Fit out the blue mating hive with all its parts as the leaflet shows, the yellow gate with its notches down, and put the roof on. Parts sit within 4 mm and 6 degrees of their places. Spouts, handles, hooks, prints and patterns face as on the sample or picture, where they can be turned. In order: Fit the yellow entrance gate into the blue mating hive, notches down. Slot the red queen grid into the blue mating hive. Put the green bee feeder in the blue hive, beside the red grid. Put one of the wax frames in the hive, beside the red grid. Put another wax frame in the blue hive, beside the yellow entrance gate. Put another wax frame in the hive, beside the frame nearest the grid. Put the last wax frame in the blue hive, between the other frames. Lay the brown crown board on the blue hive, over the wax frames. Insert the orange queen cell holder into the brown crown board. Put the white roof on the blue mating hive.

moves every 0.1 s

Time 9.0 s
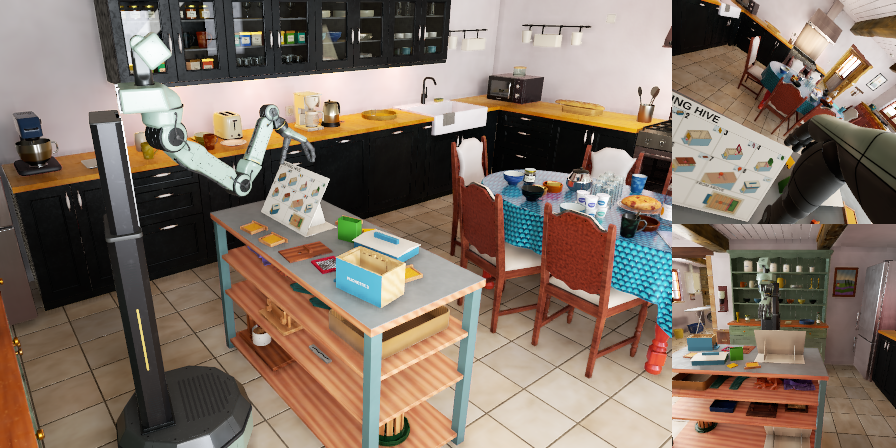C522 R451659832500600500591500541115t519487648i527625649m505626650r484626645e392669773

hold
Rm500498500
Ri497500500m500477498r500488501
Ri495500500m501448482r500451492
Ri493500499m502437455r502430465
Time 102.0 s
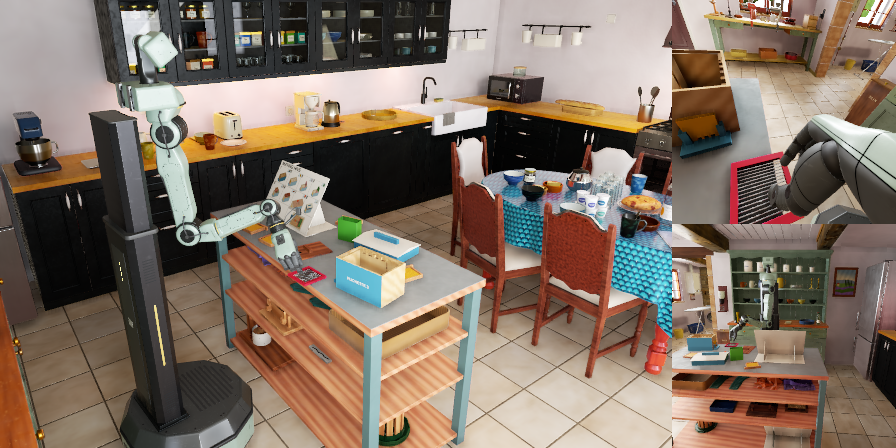C522 R461735709540590517505516401019t519529648i520582650m508552589r487549580e350704728

R499495499501501500500t500501500i500499500m500500501r500500501
R498489498503501499500t500501500i500498500r500500501
R496488497508504498500i499503501
R493490494513507497500
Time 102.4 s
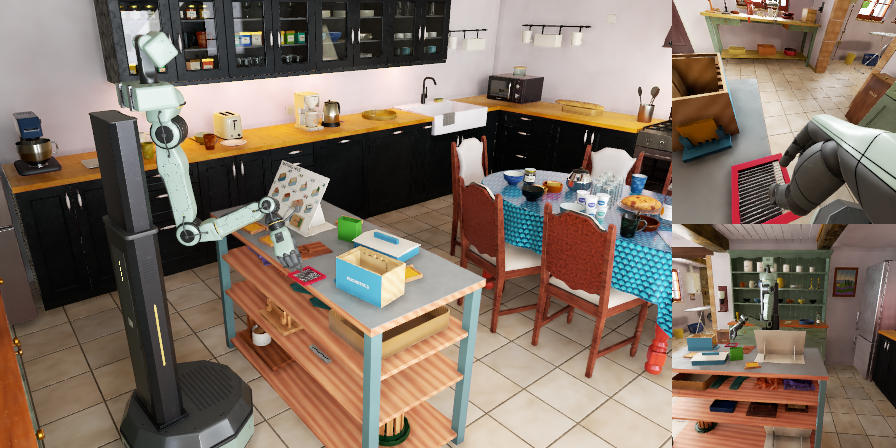C522 R460732708542589521503522402016t520530648i520580650m508552590r487549580e350704727

R490494492518509495500i500501500
R487500490521511494500
R486505489523512493500
R485509489523512493500
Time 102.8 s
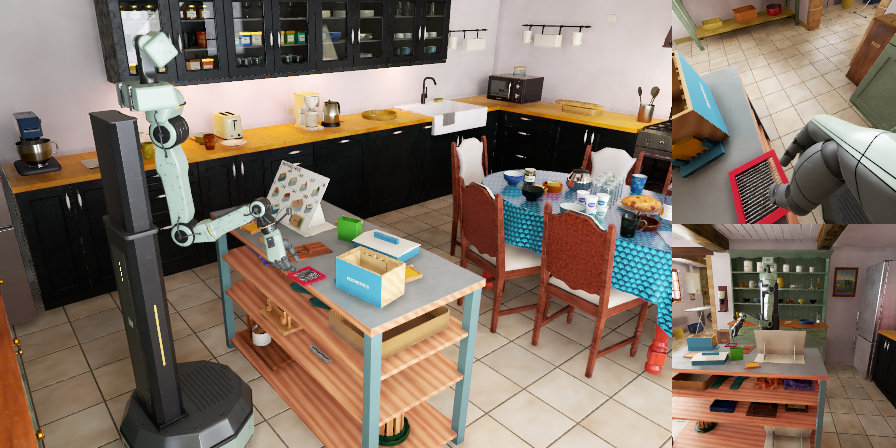C522 R455731705554575539491551415017t520530648i520581650m508552590r487549580e345705727

R484513489523512494500
R485516490523512494500
R485518490523512494500
R485518490523512494500
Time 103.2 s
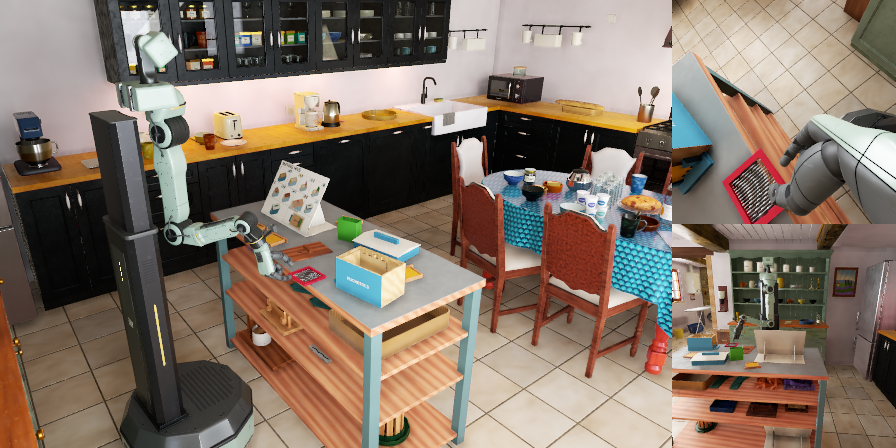C522 R449736700568552551484579441017t520530648i520581650m508552590r487549580e338705730

R486518492523512494500
R488518494523512494500
R491518496522512494500
R494516498521512494500
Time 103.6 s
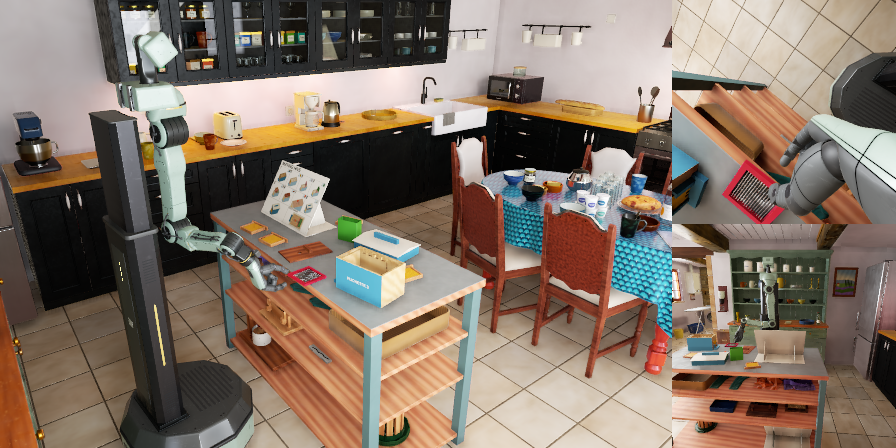C522 R445743697582526551484596476017t520530648i520581650m508552590r487549580e334704734

R498514501519510495500
R502511503516509495500
R506508505512507496500
R509506507509505498500
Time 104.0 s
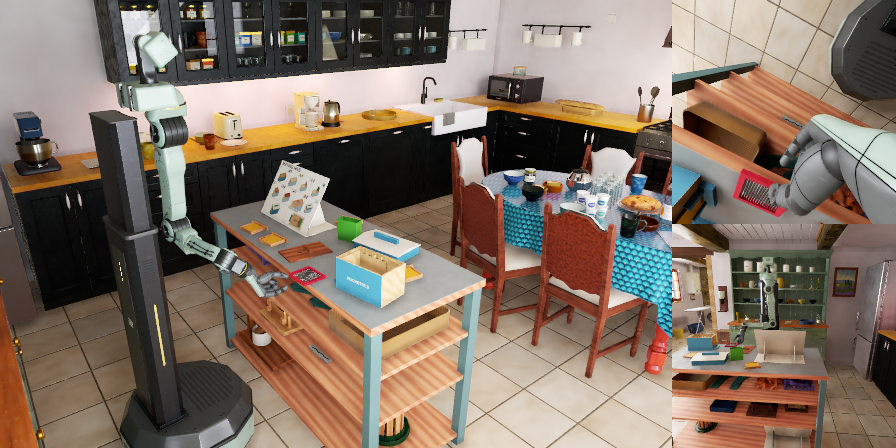C522 R446747698590507543490599503017t520530648i520581650m508552590r487549580e333704735

R509504506505502499500
R506502504502501500500
R503500502
hold
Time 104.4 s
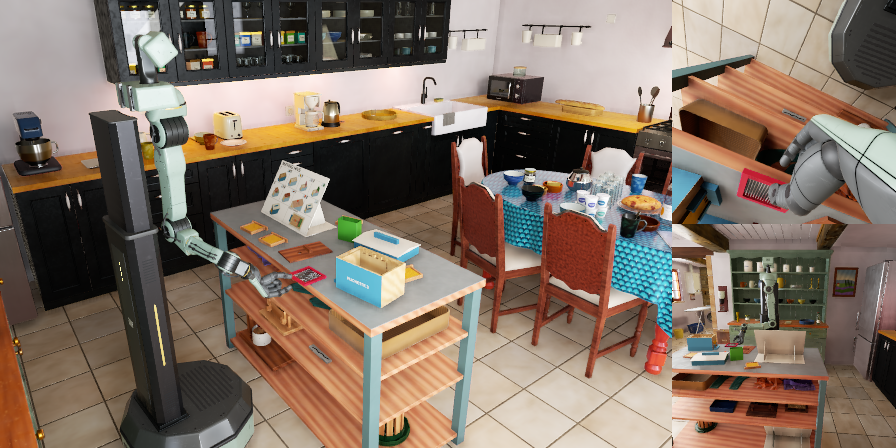C522 R449748700591505541491599509017t520530648i520581650m508552590r487549580e334704735

hold
hold
hold
R504500504t500501501i500497500
R508500508t500504500i501495500
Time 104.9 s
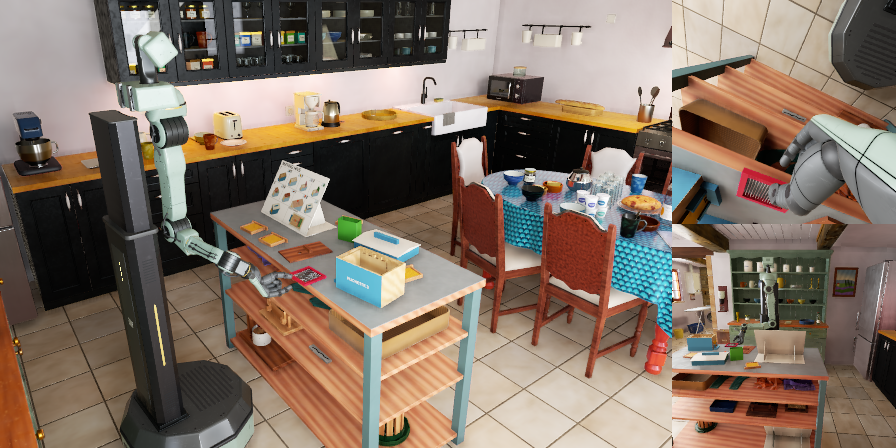C522 R449748701591505541491599508017t520531648i520581650m508552590r487549580e334704734

R511500510i501495500
R512500509500500499500t499505500i500496500
R510500507
R507500505t500501500i500498500r500500499
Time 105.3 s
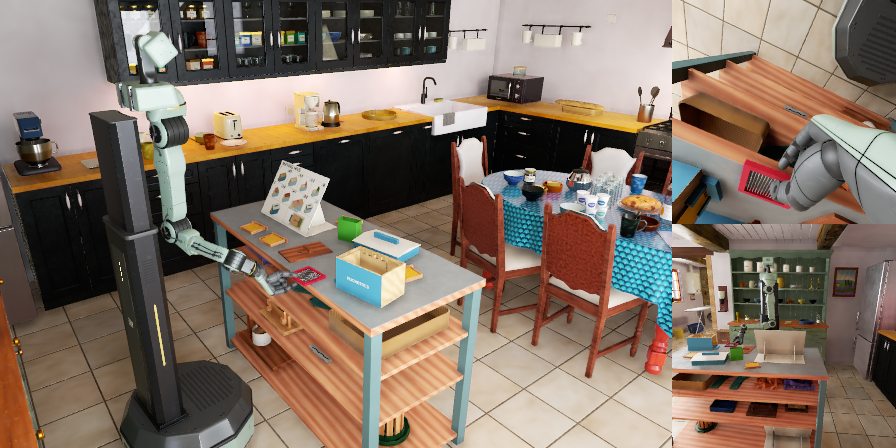C522 R454748705591504541492599508009t519536649i521575650m508552590r487549580e334704733

R504500503t501506498i501493498m500500498r500500498
Rt500501500i500500499m500501500r500500499
Ri500502500
Ri499504501m500500501r500500501
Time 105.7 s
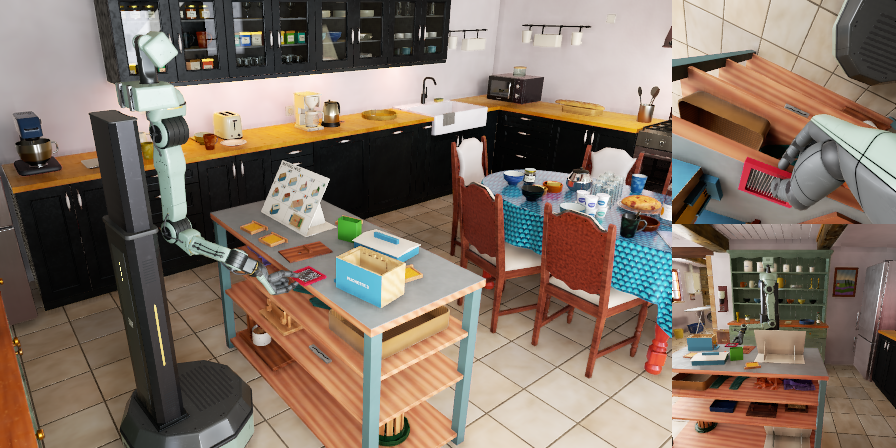C522 R455748705591504541492599508006t520538648i521573649m508553590r487549579e334704733

hold
Rt500504500i500497500
Rt500506500
Ri500496500
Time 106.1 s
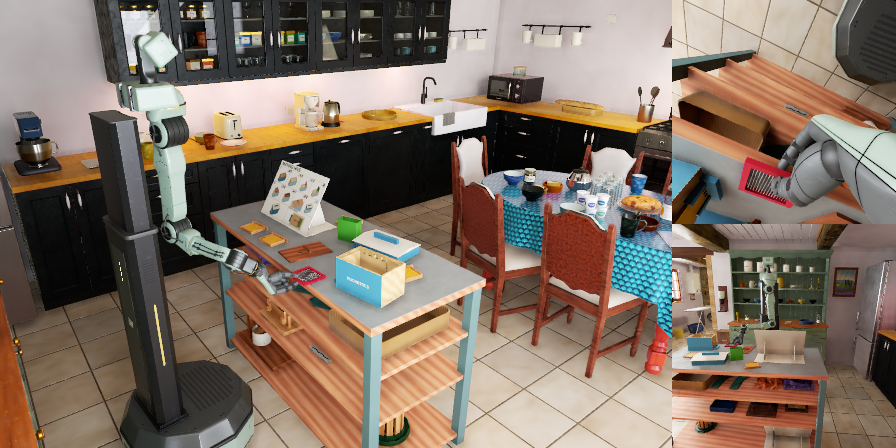C522 R455748705591504541492599508002t519541649i521572650m508552590r487549580e334704733

Rt500505500i500496500
Rt500504500
Rt500499500i500496500
Rt500503499i500498499
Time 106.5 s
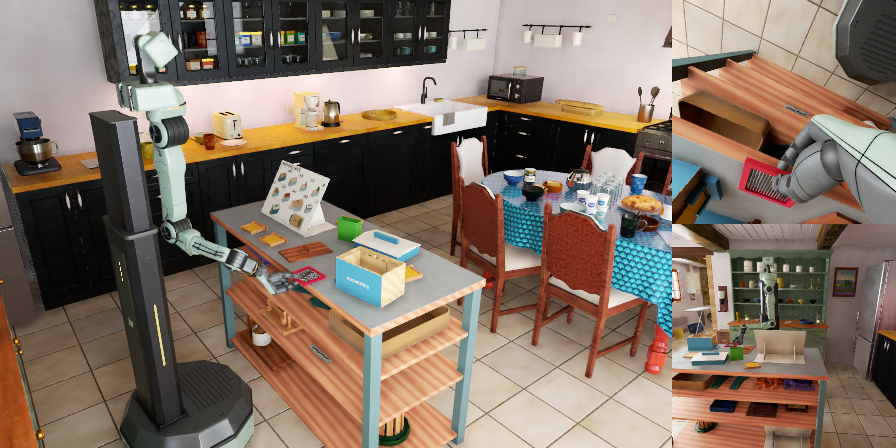C522 R455748705591504541492599508000t519543649i521569650m508552590r487549580e334704733

Rt501510497i501492497m500500497r500500498
Rt502517494i503487495m500499496r500500496
Rt502518493i503484494
Rt502517494m500500496r500500496
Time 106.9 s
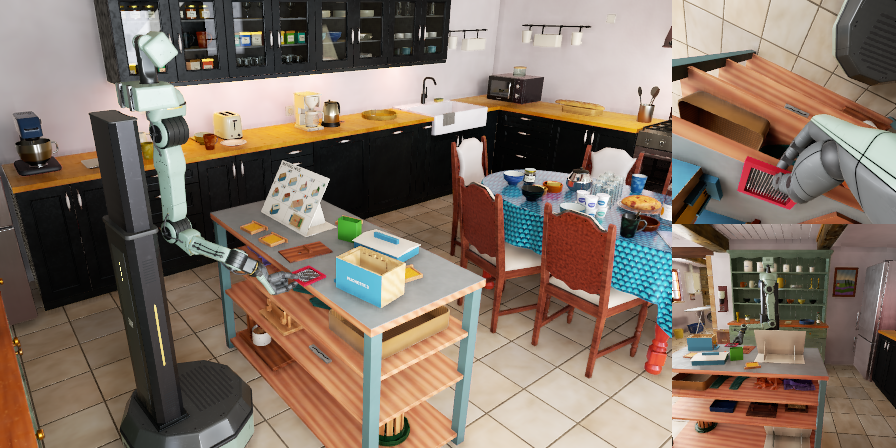C522 R455748705591504541492599508000t520546648i522568650m508552586r487549576e334704733

Rm500500496r500500497
Rm500500496r500500497
Rm500500496r500501497
R500499500
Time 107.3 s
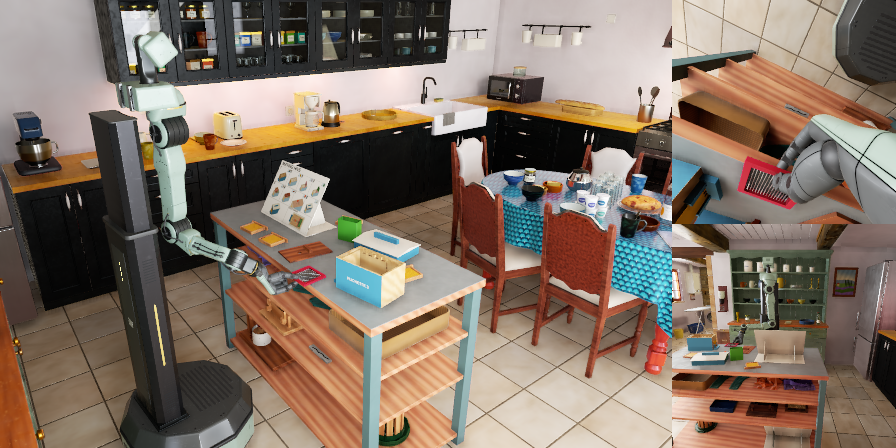C522 R455748705591504541492599508000t520546648i522568650m508552581r487549572e334704733

R500492500499500500500m500500496r500501497
R501483500498500501500
R507470499492498501500m500501497r500501497
R513458499484496502500
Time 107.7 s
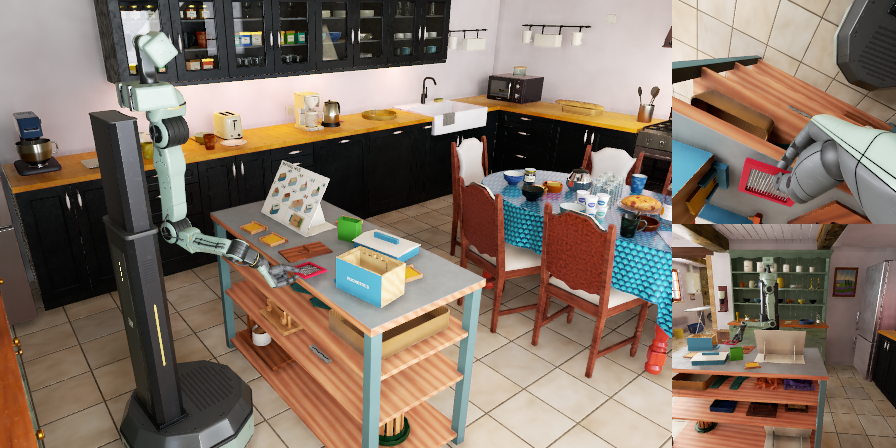C522 R457738705590509542490600499000t519546648i522568650m508553577r487550568e334704732

R520449498478494503500
R525445498474492503500
R528446497473491504500
R530448496473491504500
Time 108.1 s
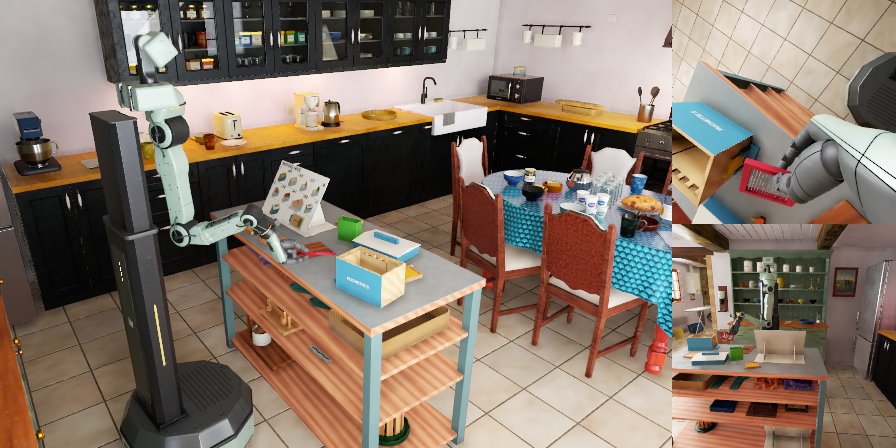C522 R468716704584532545487590459000t519546648i522568650m508553577r487551568e345705726

R533449495473490504500
R535450494473489505500
R537452493473488505500
R539456493474487504500
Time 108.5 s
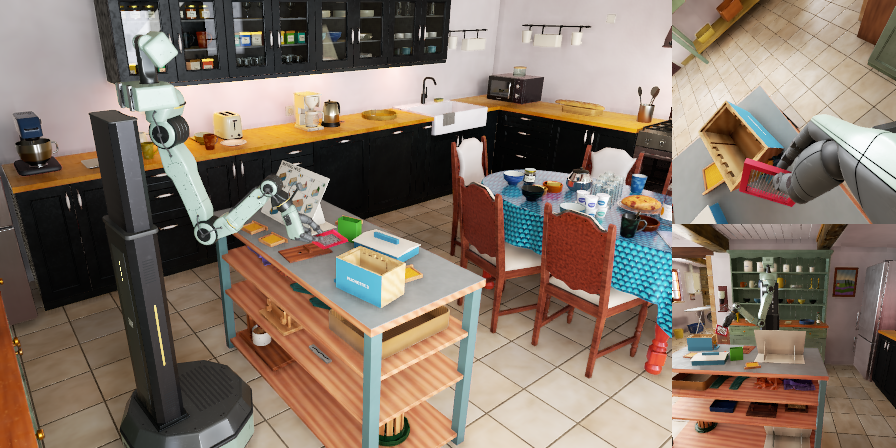C522 R483695701573556540492565424000t519546648i522568650m508553577r487551568e371700720

R539461493474488504500
R538466493473489503500
R536473494473490502500
R534478494472490502500
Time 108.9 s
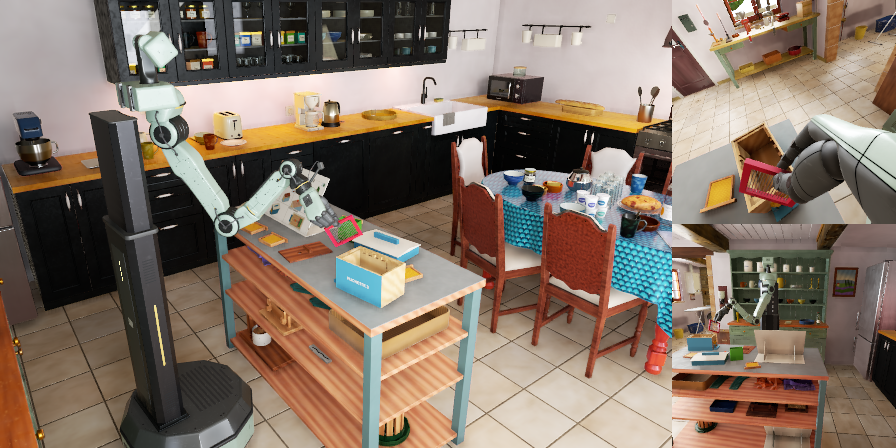C522 R499682697564573525505528404000t519546648i522568650m508553576r487551568e392691721

R532484494472490502500
R531491493472490501500
R529497492473489500500
R527502491473488500500
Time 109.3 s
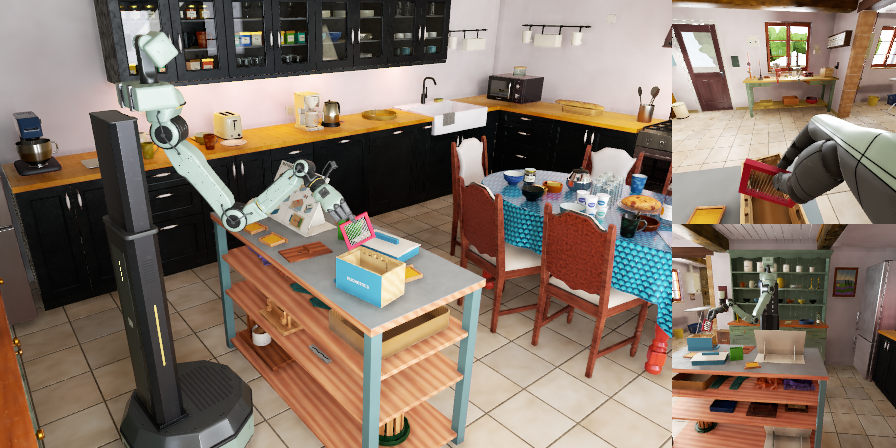C522 R513678693559581503522487403000t519546648i522568650m508553576r487551568e398688724

R524507490473488499500
R522512490474488499500t503516495m500501499r500501499
R520515490477489498500
R516517491481490498500
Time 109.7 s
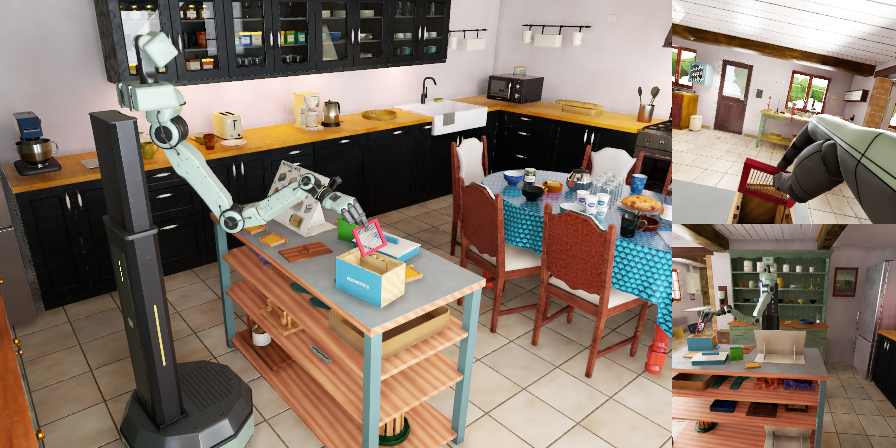C522 R523683688561578483537453420000t520546648i522568650m508554576r486552567e396689724

R511519493485492498500
R508519495490495498500
R504515497495497499500
R501509498498499499500
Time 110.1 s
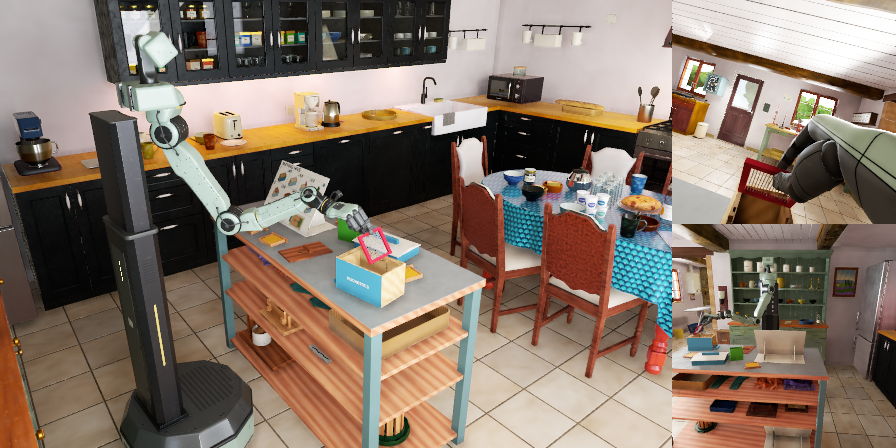C522 R526689686563574477542443430000t520546648i522568650m508554576r486552567e393691724

R499505499
hold
hold
hold
hold
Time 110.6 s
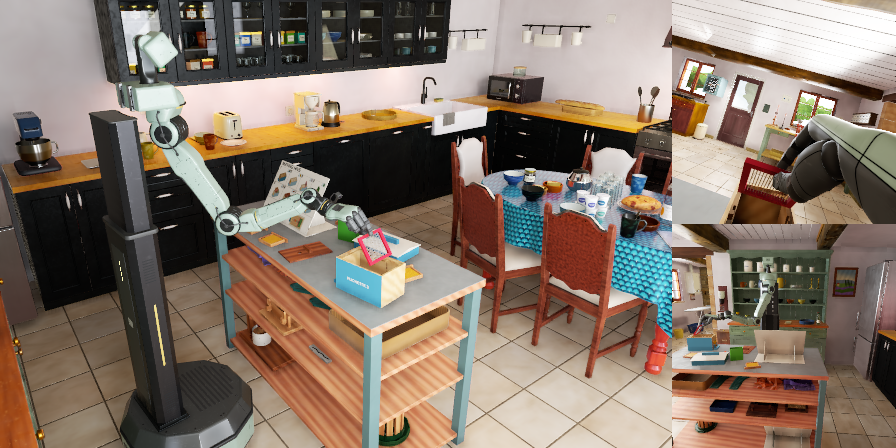C522 R526690686563574477541442430000t520546648i522568650m508554576r486552567e392692724

R499503500499499498500
R497506500498499496500
R497509500499500497500
R499509501500500498500
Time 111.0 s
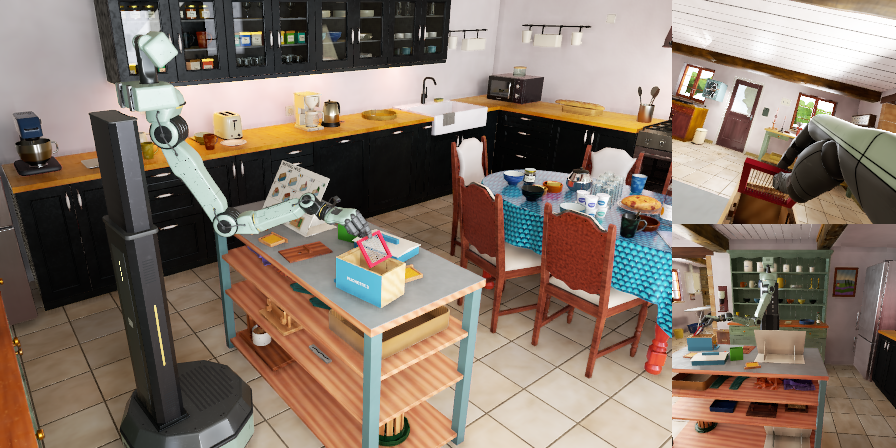C522 R525693686566571476539440431000t520546648i522568650m508554576r486552567e389693724

R499506502
R497504502
R496503503
R495503503
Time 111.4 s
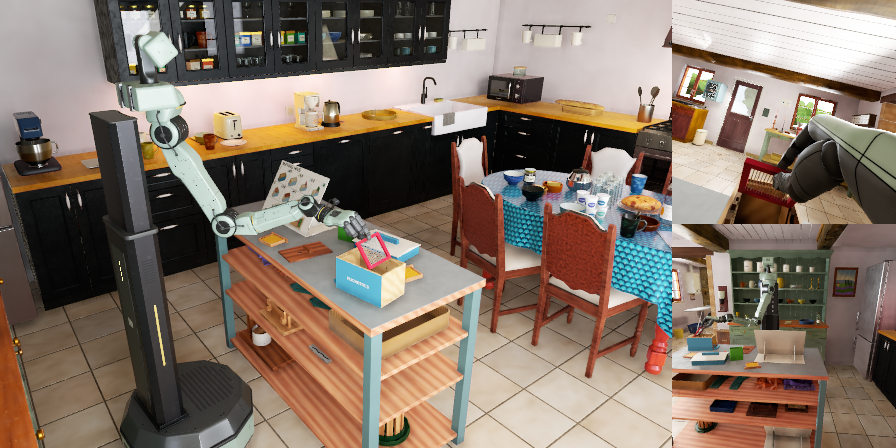C522 R524695687567570476539439431000t520546648i522568650m508554576r486552567e388694724

R496503503
R498502502500501500500
R499501500499501501500t504516494
R500500499499501502500
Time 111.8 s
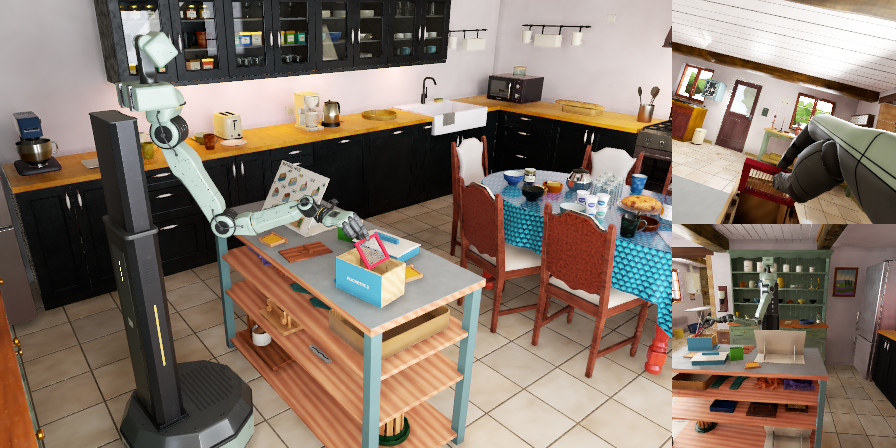C522 R523696687566571475539439431000t520546648i522568650m508554576r486552567e387694725

R500500499499501502500
R500500500498500502500
R499501501498498502500
R499501502498496502500
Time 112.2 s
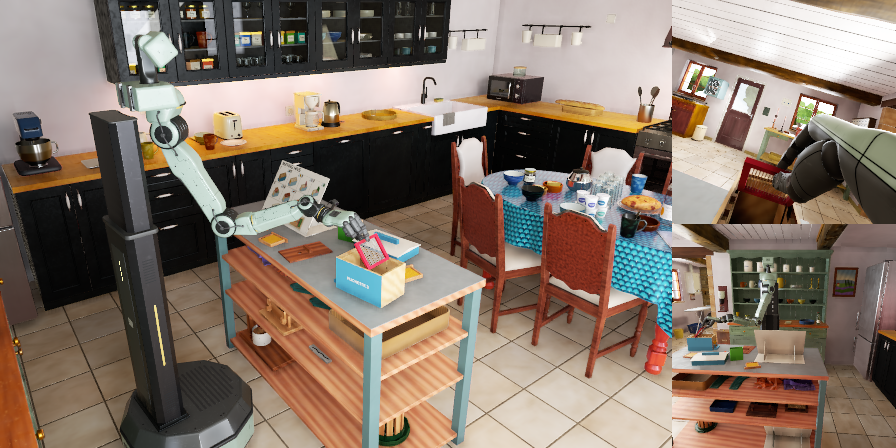C522 R523696687564572474542439433000t520546648i522568650m508554576r486552567e387694725

R498501502498496502500
R498501501498496502500
R499501500500497503500
R501499499502498504500
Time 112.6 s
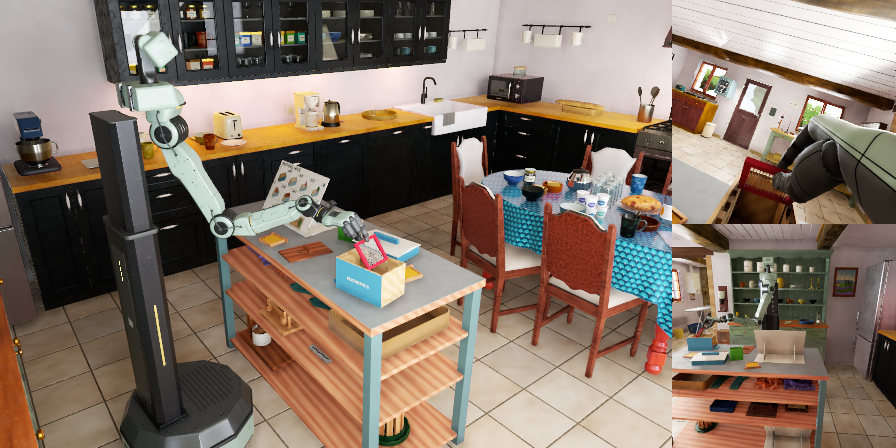C522 R522696688562574476548440436000t520546648i522568650m508554576r486552567e386695724

R506496496506499507500
R509493492510500510500
R511492489512500512500
R513492488513500513500
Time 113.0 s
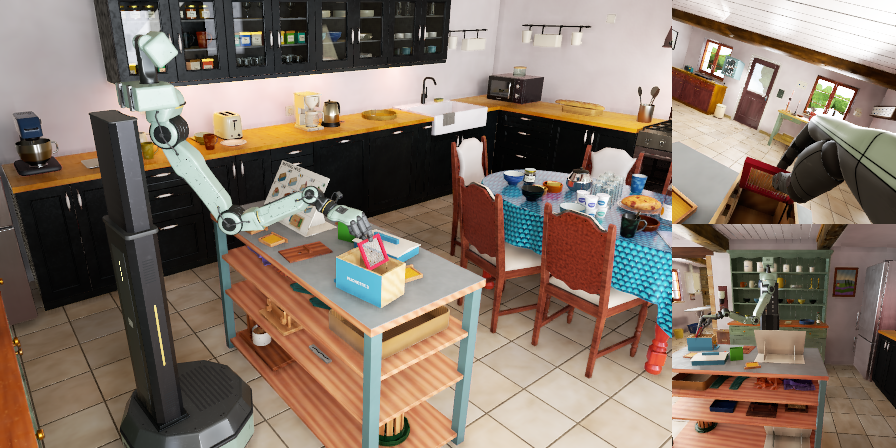C522 R526694684550586489556458429000t520546648i522568650m508554576r486552567e395689721

R514493487514500514500
R514494487514500514500
R515496485514500514500
R515498485512500512500
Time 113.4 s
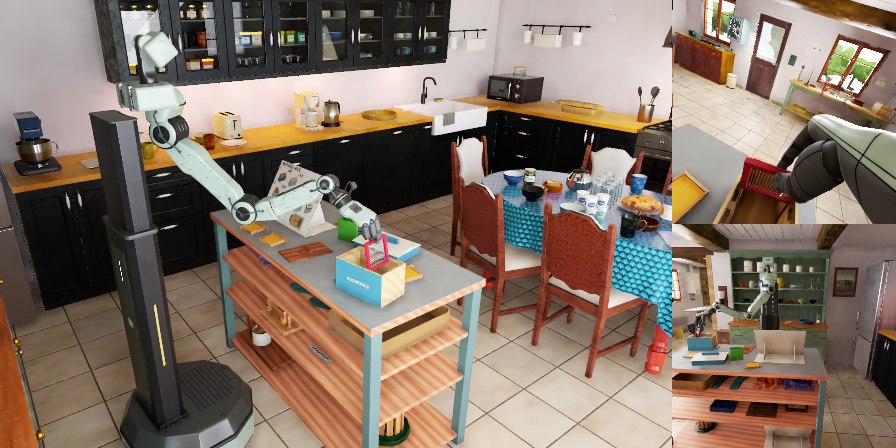C522 R532693679531595508562486423000t520546648i522568650m508554576r486552567e412676713

R509498490507500507500
hold
R499499501500500500500
hold
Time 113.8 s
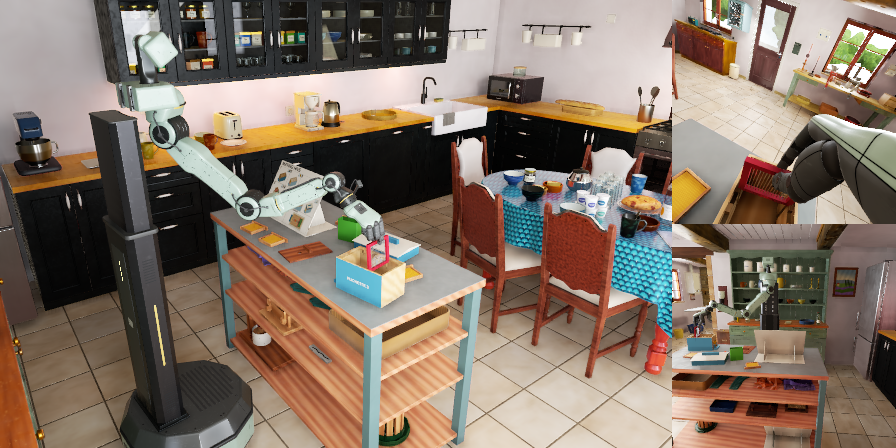C522 R533693678527596512563492423000t520546648i522568650m508554576r486552567e417670710

R500500500500500500500
hold
hold
hold
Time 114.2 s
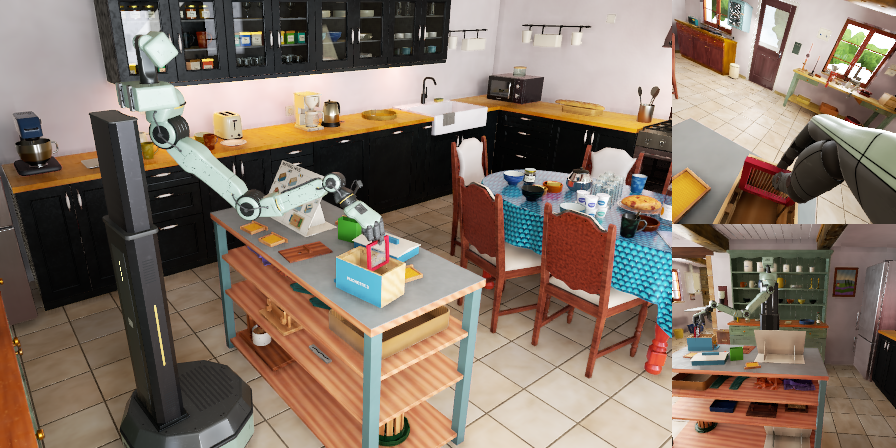C522 R534693678526596512563493423000t520546648i522568650m508554576r486552567e417670710

hold
hold
R500499501
hold
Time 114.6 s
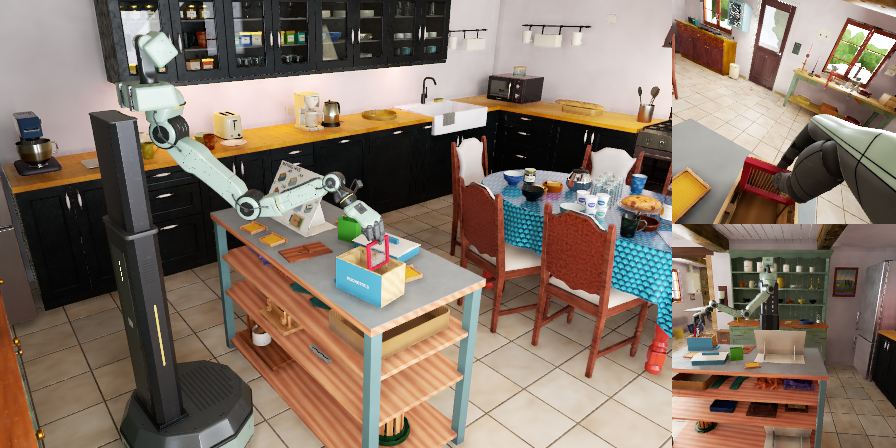C522 R534693678527596512563492423000t520546648i522568650m508554576r486552567e417670710

hold
R499499500
hold
hold
R502504498502499502500
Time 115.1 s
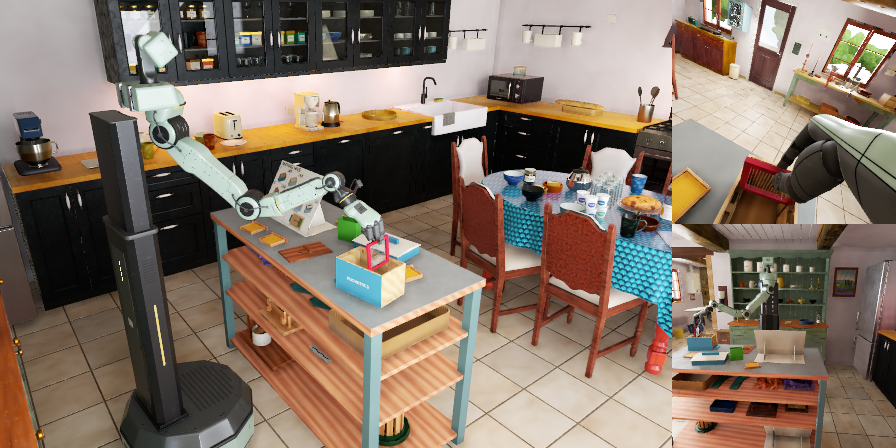C522 R533692678527596512563492423000t520546648i522568650m508554576r486552567e417670710

R504508497503499505500
R505510495504499506500
R504512495505499506500
R502515497
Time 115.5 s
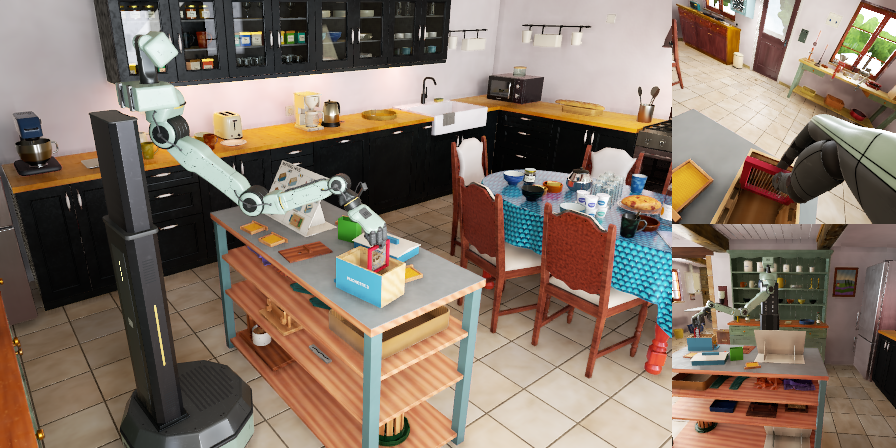C522 R535697676518597518564503424000t520546648i522568650m508554576r486552567e421664707

R500517499
R499521500
R499523500
R499525500
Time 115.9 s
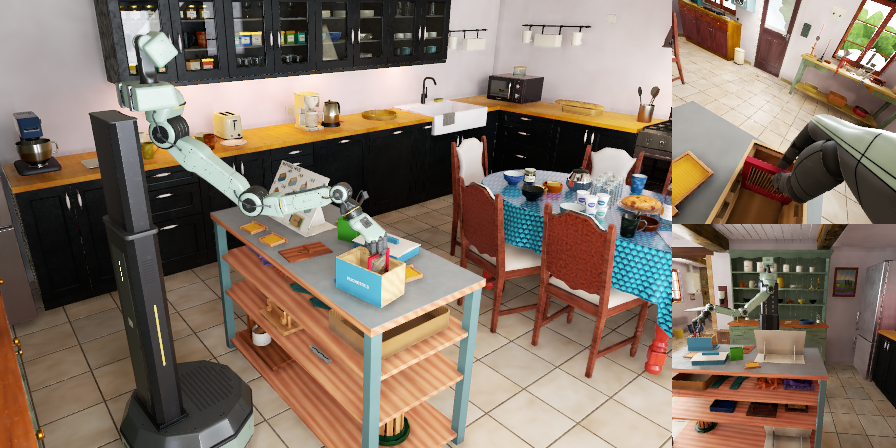C522 R535706676518597519565503424000t520546648i522568650m508554576r486552567e420665707

R500525500499500500500
R500521500
R499516500
R499511500
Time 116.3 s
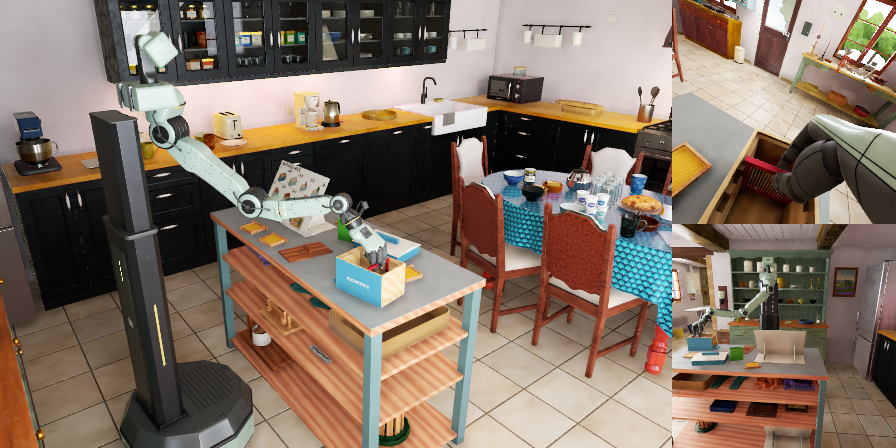C522 R535716676517597518565503424000t521545648i522568650m508554576r486552567e419666707

R499508500
hold
R500501500
hold
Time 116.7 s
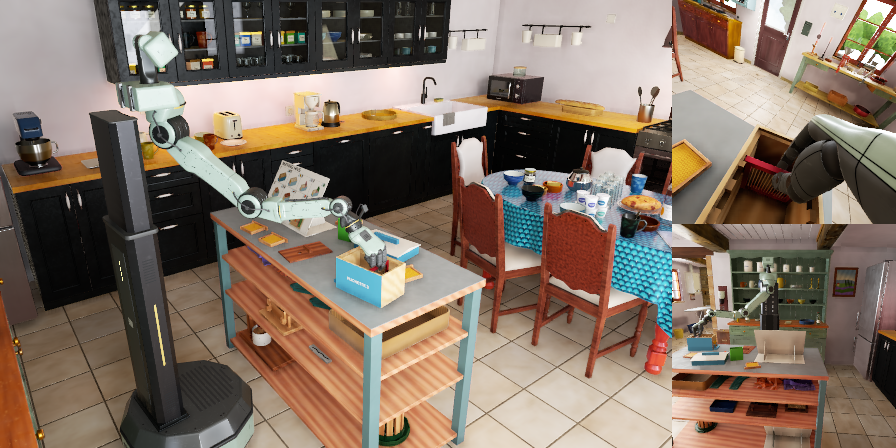C522 R535718676518597518565503424000t521545648i522568650m508554576r486552567e419667707

hold
Rt502512496i501488496
Rt501504499i501496499
Rt500499500i500501500
hold
Ri500501500
Rt501500500
Rt501497500i500503500
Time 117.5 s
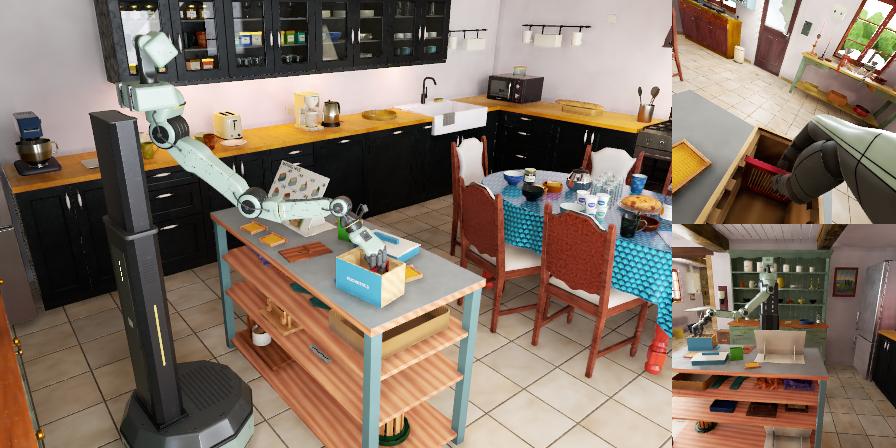C522 R535718676517597518565503424000t521543649i522570650m508554576r486552567e419667707

Rt500493500i499506500m500498503r500499504
Rm500499505r500497507
Rt499496500i499503500m500499509r500497509
R500499500m500500508r500498507
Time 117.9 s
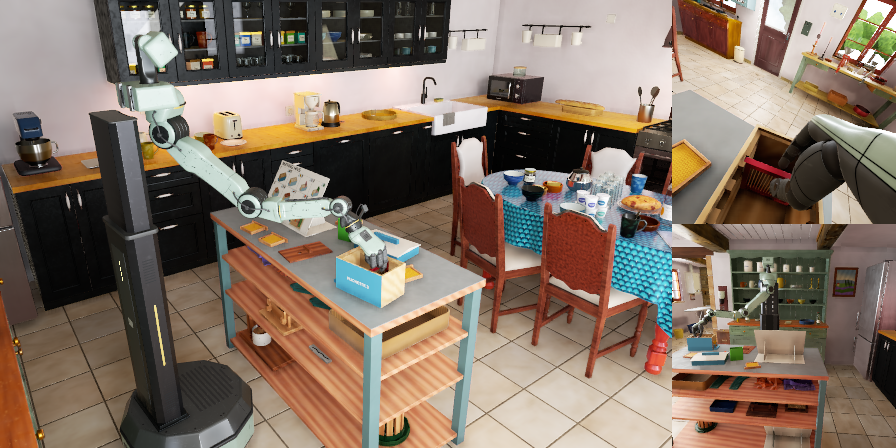C522 R535718676517597518565503424008t520537649i521576650m508552583r487548575e419667707

R500493500r500500505
R500487500m500500503r500500503
R500485500m500500503
R499487500r500500501
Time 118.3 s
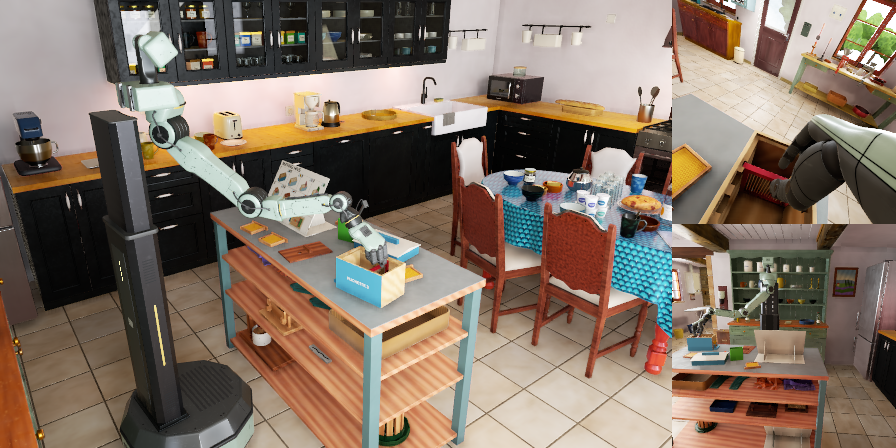C522 R535713676518597518564503424008t520537649i521576650m508552588r487548579e419666707

Rm500500502
R500498500
hold
hold
hold
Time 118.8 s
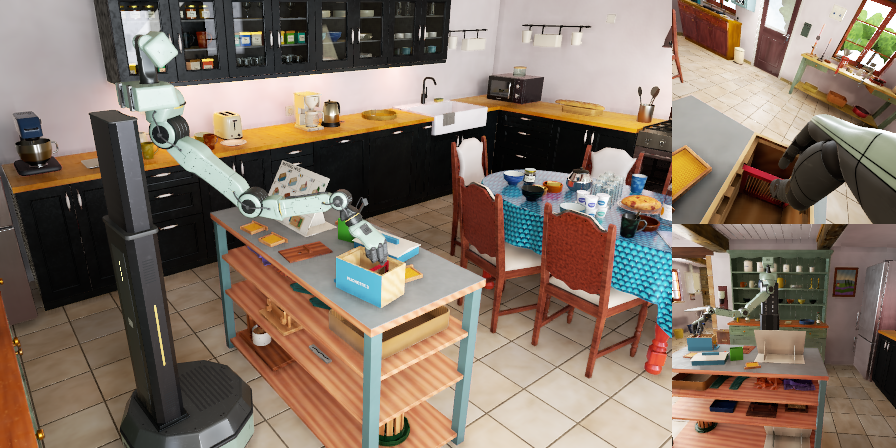C522 R535712676517597518565503424008t520537649i521576650m508552589r487548579e419666707

R499493503500499499500
R498487508500496499500
R496483521500491500500
R494483534500485501500
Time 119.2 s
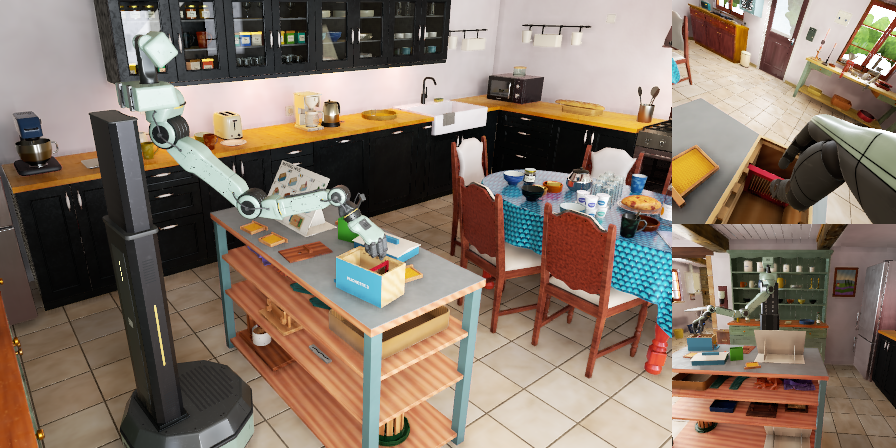C522 R534707680517597519570502428008t520537649i521576650m508552589r487548579e418668708

R492485546500480500500
R490488554500477500500
R489492557501477500500
R490494558501477500500
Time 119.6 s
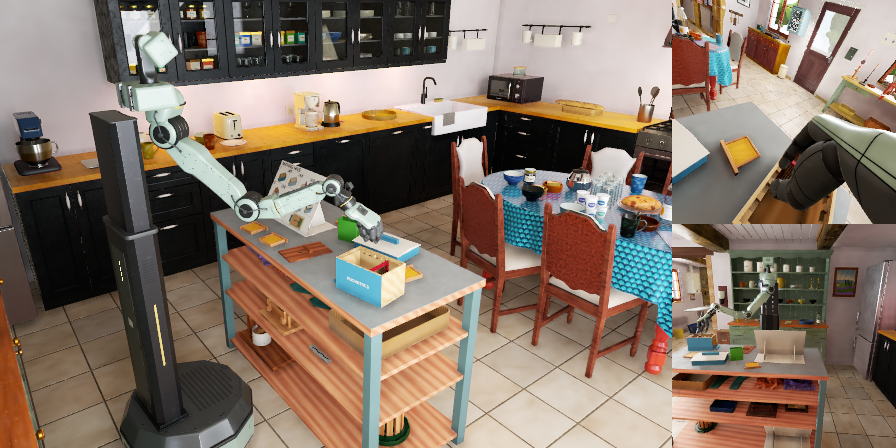C522 R530701703510597523589501454008t520537649i521576650m508552589r487548579e414673714

R490497558501477501500
R490499558501477501500
R490500558501478500500
R490501559501479500500
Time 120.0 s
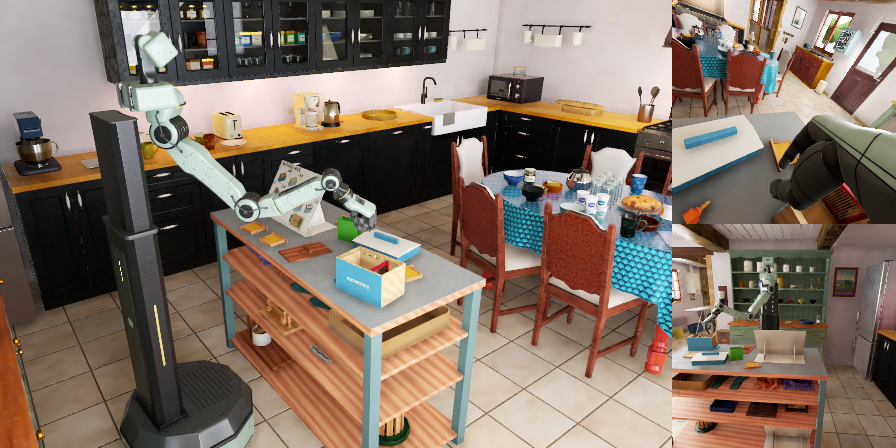C522 R524700728502597525599502487008t520537649i521576650m508552589r487548579e413676721

R489501559501479500500
R489501558501479500500
R490502558501479500500
R490504558500479500500
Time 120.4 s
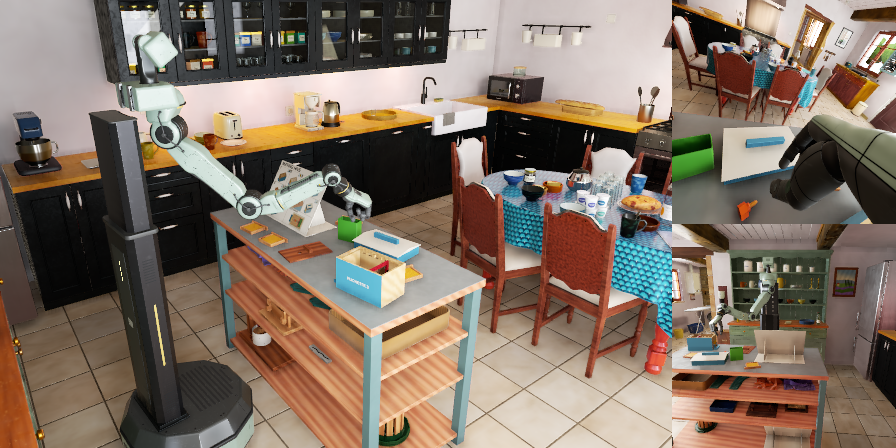C522 R519701754494597525598501519008t520537649i521576650m508552589r487548579e413676728

R490505558500478500500
R490506558501477501500
R490509556501478501500
R490511553501478500500
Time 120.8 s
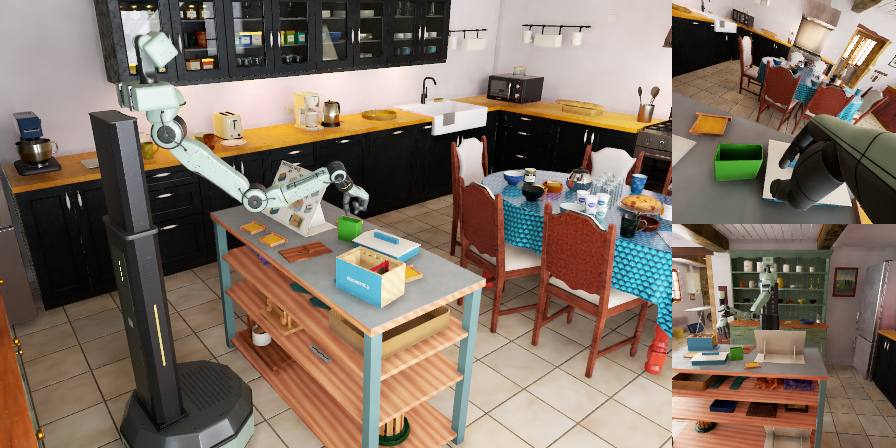C522 R514704780485597521586502551008t520537649i521576650m508552589r487548579e417671737

R491514546501480499500
R494514537501484499500
R496515526501489500500
R497515516500493500500
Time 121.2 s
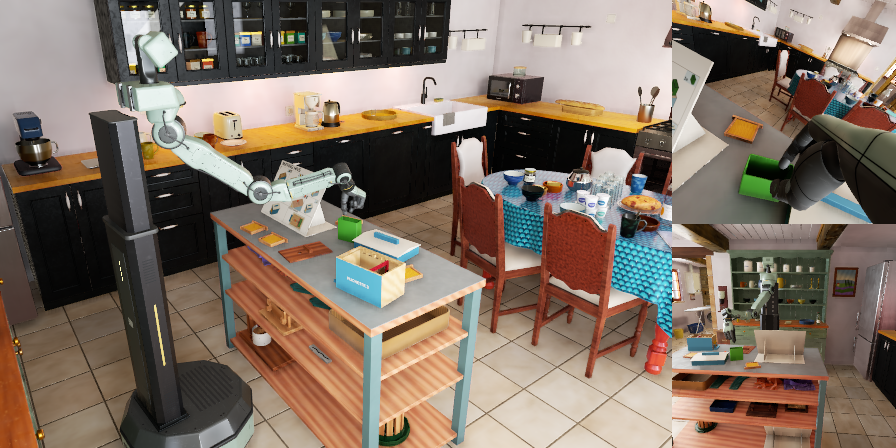C522 R511710796481597517570501571008t520537649i521576650m508552589r487548579e420666744

R499511508
R499507503
R500503500501500500500
hold
